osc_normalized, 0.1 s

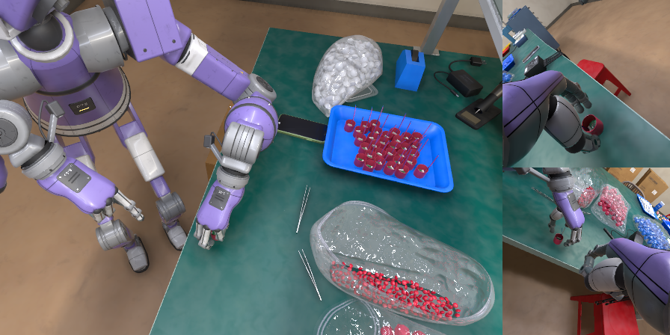R 369 -33 908, -9 -5 -99, 81 57 -10, 0, tips 33 78 95, 29 110 122, 5 40 64, -10 38 59. L 451 145 784, 0 0 -100, -50 87 0, 47, tips 15 -16 124, 24 -78 125, 7 -78 125, -10 -40 66. Camera 777 36 1453, -51 32 -80, 52 85 1

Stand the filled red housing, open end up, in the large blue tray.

[0.000, 0.000, 0.000, 0.000, 0.000, 0.000, 1.00, 0.000, 0.000, 0.000, 0.000, 0.000, 0.000, 0.000, 0.000, 0.000, 0.000, 0.000, 0.000, 0.000, 0.000, -0.010, 0.000, 0.000, 0.000, 0.03, 0.000, 0.000, 0.000, 0.000, 0.000, 0.000, 0.000, 0.000, 0.000, 0.000, 0.000, 0.000]
